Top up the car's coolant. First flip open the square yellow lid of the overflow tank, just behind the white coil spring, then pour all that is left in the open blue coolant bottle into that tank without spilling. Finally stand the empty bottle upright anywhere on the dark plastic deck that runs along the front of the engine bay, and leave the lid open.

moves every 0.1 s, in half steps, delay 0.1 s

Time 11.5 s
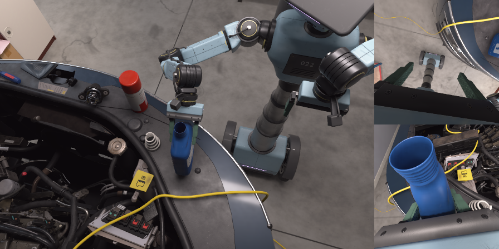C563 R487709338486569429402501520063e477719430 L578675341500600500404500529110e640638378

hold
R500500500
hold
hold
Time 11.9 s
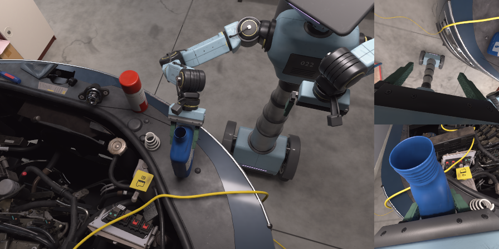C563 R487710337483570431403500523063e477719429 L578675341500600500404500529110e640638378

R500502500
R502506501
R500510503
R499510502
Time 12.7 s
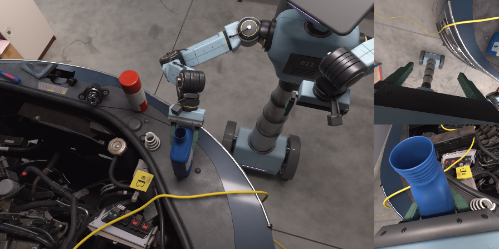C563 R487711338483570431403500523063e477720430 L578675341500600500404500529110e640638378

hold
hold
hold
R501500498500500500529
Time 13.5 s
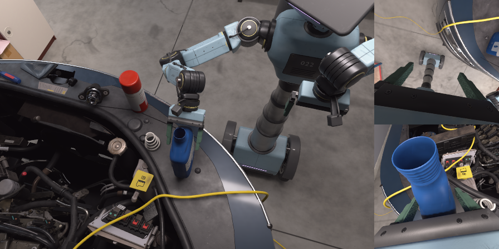C563 R487711337484570431403500523092e477720430 L578675341500600500404500529110e640638378

hold
R502490507498500499500
R506476515498498499500
R507454526498496496500
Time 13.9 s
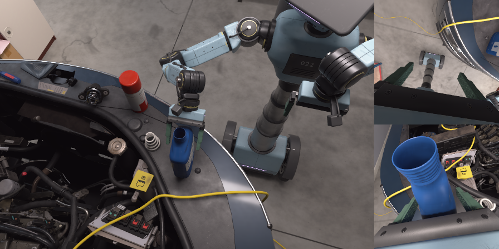C563 R487711338484570430403500523092e477719430 L578675341500600500404500529110e640638378

R506436538498494493500
R498422550499494492500
R482420557502494491500
R453438555505498491500
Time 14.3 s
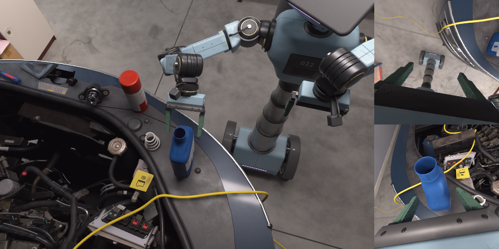C563 R488698346489570429402505520092e475714432 L578675341500600500404500529110e640638378

R426468544509502489500e488466534
R408504521512506492500e490474535
R403534499515510494500e496488515
R415556478517510495500
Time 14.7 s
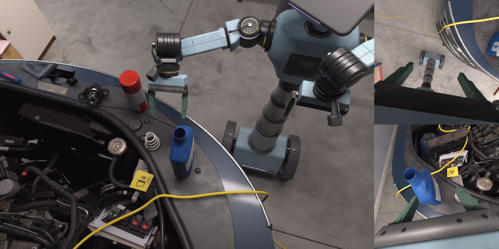C563 R474690355493574433403510521092e473707438 L578675342500600500404500529110e640638378

R425568463517510498500
R438574450517512501500
R451576440519512502500
R468574431517510504500
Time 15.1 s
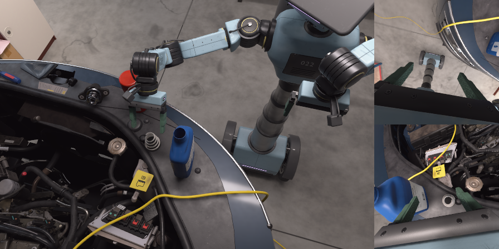C563 R456706346490583445405509531092e475709430 L578675341500600500404500529110e641638378

R482570424516510505500
R496560428513508506500
R506548438512506504500
R509532453509504505500
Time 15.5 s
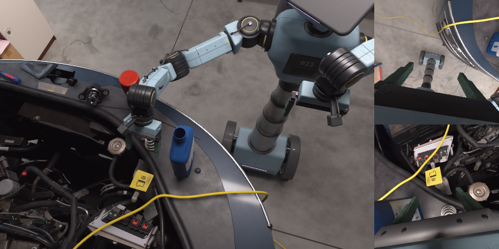C563 R452718333486588455407504536092e480709419 L578675341500600500404500529110e641638378

R508518471505502504500
R506508487
R501502496
hold
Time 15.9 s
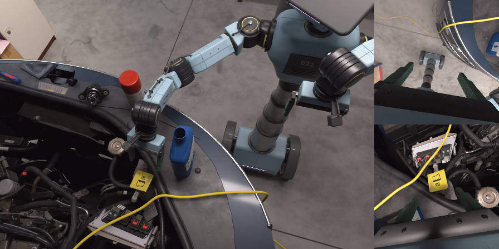C563 R454723326483590459408500538092e483708412 L578675341500600500404500529110e640638378

hold
hold
R497516495500502500500
R492534488
R490546484
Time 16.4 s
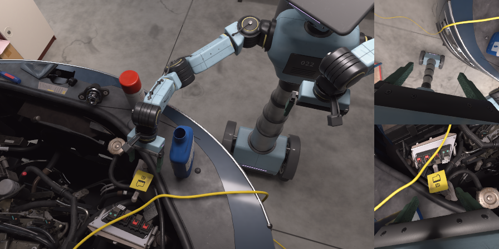C563 R453726325483590459408500539092e484710411 L578675341500600500404500529110e641638378

R489550481500502500500
R490546484
R493538489
R497526495
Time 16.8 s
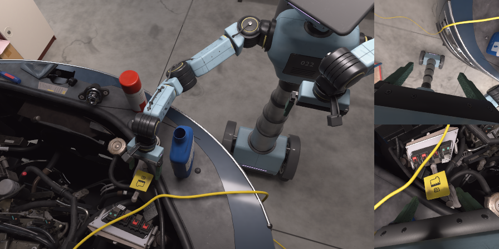C563 R451735322482590459408500540092e485712409 L578675341500600500404500529110e640638378

R498518496
hold
R500504500
hold
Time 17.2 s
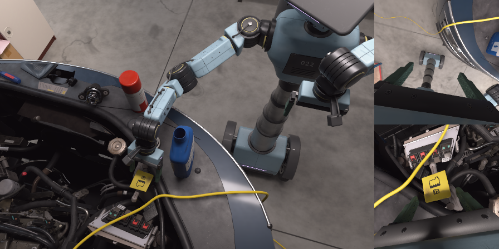C563 R451738321482590459408500540092e486714409 L578675341500600500404500529110e640638378

hold
hold
R500506500500500500460
R498512499500502500460
R498510499500502500460
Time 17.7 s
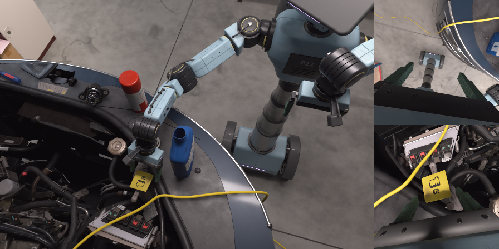C563 R451739321482590459408500540084e486714409 L578675341500600500404500529110e640638378

R501504498500500500460
R504502498500500500490
R504504498500500500490
R504504498500500500490
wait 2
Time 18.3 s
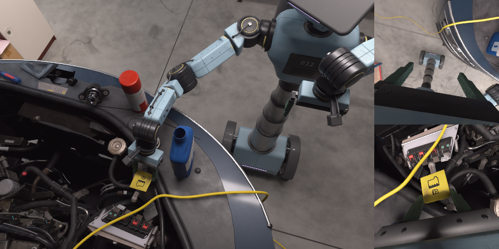C563 R450740321482590459409500541065e486715409 L578675341500600500404500529110e641638378

hold
R503494497496500502500
R502484494492500504500
R501472493488500506500
R500462490484498507500
R498456486481498508500
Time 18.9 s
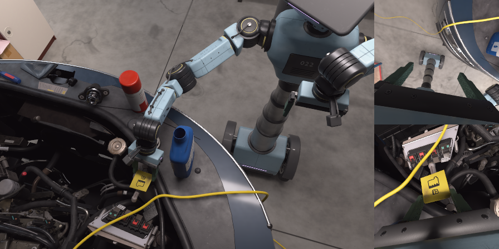C563 R450739321481588457409500541065e485715410 L577675341500600500404500529110e641638378

R500472487483496505500
R500476487483496505500
R500480487486496504500
R500484490
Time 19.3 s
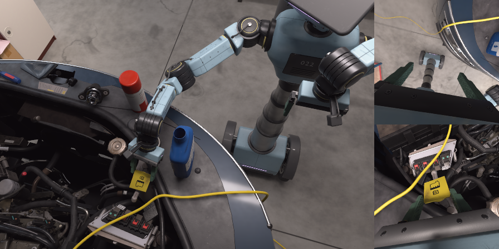C563 R450733319476583449409499541065e484716413 L578675342500600500404500529110e640638378

R501488493493496499500
hold
hold
R496488476489494501508
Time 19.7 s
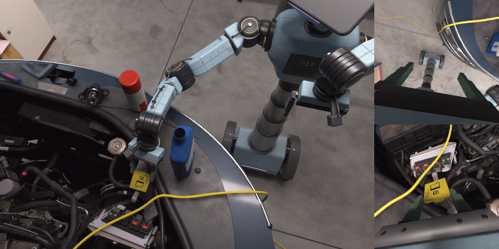C563 R449733319475582449409498541065e484716413 L578675341500600500404500529110e640638378

R491482457485492503500
R489486447479492504500
R487500449482492503508
R488512452483490505500
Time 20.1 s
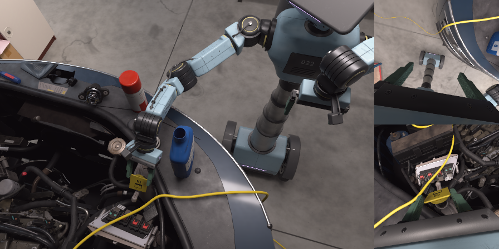C563 R447727311474574438408500539066e486714409 L578675342500600500404500529110e641638378

R489520456485492506508
R493526461486492504500
R495528468490492502508
R498528478494492501500
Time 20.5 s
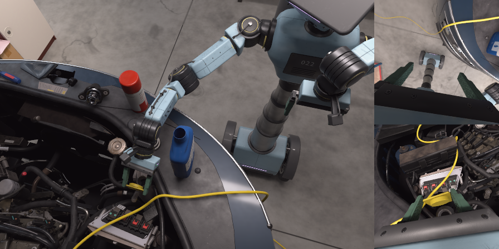C563 R445727305472566430407499537068e487716408 L578675342500600500404500529110e641638378

R498526486497494497508
R501524493500496497500
hold
hold
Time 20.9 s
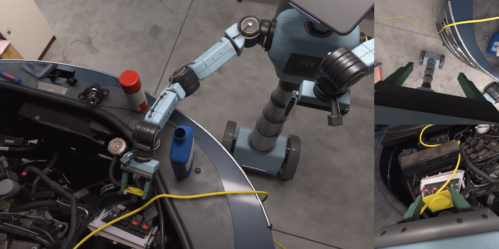C563 R444728302472562427406499535068e488717407 L578675342500600500404500529110e641638378

hold
hold
R503508500504498495540 L490512497502498507500
R502498501504498495540e497486500 L478524492505494517500
R501480506501498496540 L464540487509490528500
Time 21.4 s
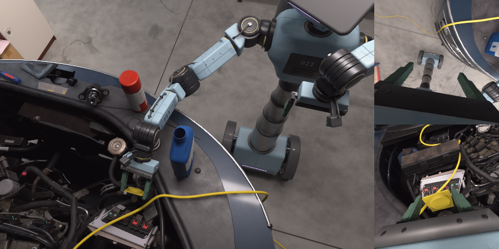C563 R445729302473564428406499534077e488716407 L576677341497600501404497528110e641638377

R499458514497498497500 L454552484513486538500
R502434527494496498500 L447560483515486545500
R506414541494496498500 L445560482518486548500e545526454
R510404554494496498500 L445558479520486549500e543534450
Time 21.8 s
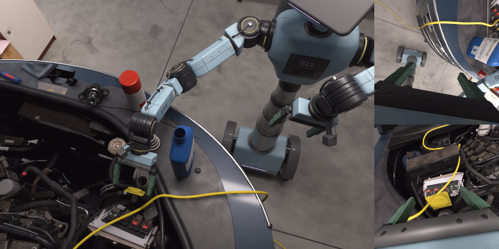C563 R445715308476562425405502532110e484712411 L565690337464593510408463515110e650643368

R515408564494496498500 L446554477520486549500e539546444
R520414570496496499500 L448552476521488550500e534562435
R527422575497496500500 L447550473524490550500e530576434
R530426581497496500500 L450548470527492550500
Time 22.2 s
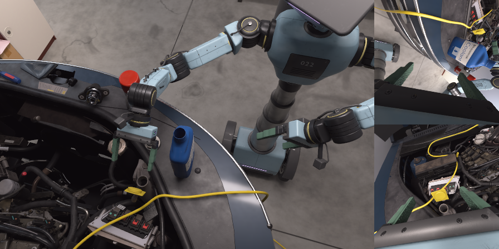C563 R449696322478559422405503530110e478709422 L554701332433572519427432498110e657655355

R536436586497496500500 L453544470525494548500
R542444588 L456540465525494548500
R551452590499496502500 L457538461528494548500
R559464589497496503500 L461536456528496548500
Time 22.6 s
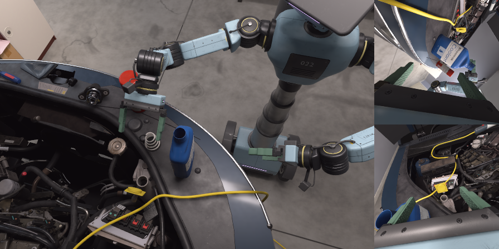C563 R459684341479557421404503527110e473707435 L544710326412539527455413480110e659681342

R566480584497496503500 L465534454528498545500
R575502573497496503500 L470530458524500540500
R582524558495496503500 L475522464519500533500
R584548529495498503500e497492580 L484516475514500524500
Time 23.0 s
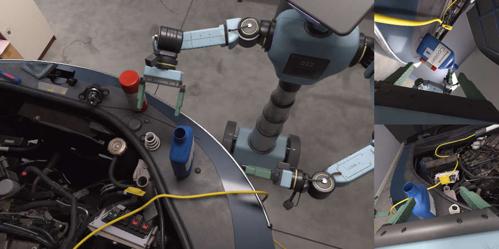C563 R472682356479555419403501525110e472706447 L538716317405510531479409465110e654702340

R580566503495498503500 L493510484510500513500
R565570483494498501500 L498504490505500507500
R547562474494498501500 L498500496
R530546475
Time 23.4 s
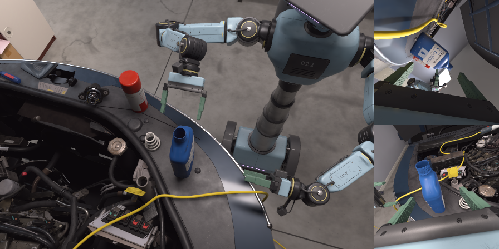C563 R488695356479551416403500524110e471706459 L536718314405499531488409460110e648712342

R517530483
R508514491500498500500
L500500500
hold
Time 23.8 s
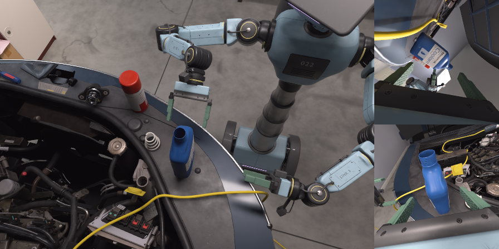C563 R491701353480550416403500523110e471709457 L536718314405499531488409460110e648712342

hold
hold
R497510482500502500479
R492524462
R489534447
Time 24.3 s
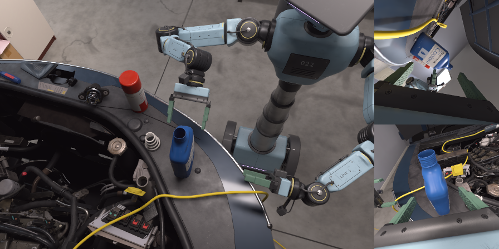C563 R490702350479550416403500524097e472710456 L536717315405499531488409460110e648712342

R487536443
R489534447
R491528457500502500500
R493518471
